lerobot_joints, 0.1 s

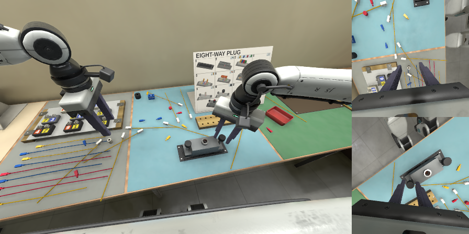R joints 94 56 -95 126 -89 87 -73, 363 -212 84, 0 0 -100, 61 79 0, 37. L joints 118 47 -113 112 107 -81 -26, 420 210 147, 0 0 -100, -100 -7 0, 61. Torso joints 283. Base. Head -6 50. Camera 147 -8 486, 64 -6 -76, -10 -100 0
{"right_j1.pos": 94.1, "right_j2.pos": 56.0, "right_j3.pos": -95.2, "right_j4.pos": 125.9, "right_j5.pos": -89.2, "right_j6.pos": 87.0, "right_j7.pos": -72.6, "right_grip.pos": 29, "left_j1.pos": 118.1, "left_j2.pos": 47.1, "left_j3.pos": -113.4, "left_j4.pos": 111.6, "left_j5.pos": 106.7, "left_j6.pos": -81.4, "left_j7.pos": -26.4, "left_grip.pos": 47, "t1.pos": 282.9, "forward.pos": 0.0, "left.pos": 0.0, "turn_left.pos": 0.0, "pan.pos": -5.7, "tilt.pos": 49.8}

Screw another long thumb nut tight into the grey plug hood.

{"right_j1.pos": 93.6, "right_j2.pos": 56.0, "right_j3.pos": -95.0, "right_j4.pos": 125.8, "right_j5.pos": -89.5, "right_j6.pos": 87.0, "right_j7.pos": -98.7, "right_grip.pos": 29, "left_j1.pos": 118.0, "left_j2.pos": 47.1, "left_j3.pos": -113.5, "left_j4.pos": 111.7, "left_j5.pos": 106.5, "left_j6.pos": -81.2, "left_j7.pos": -26.3, "left_grip.pos": 47, "t1.pos": 284.7, "forward.pos": 0.0, "left.pos": 0.0, "turn_left.pos": 0.0, "pan.pos": -5.6, "tilt.pos": 49.8}
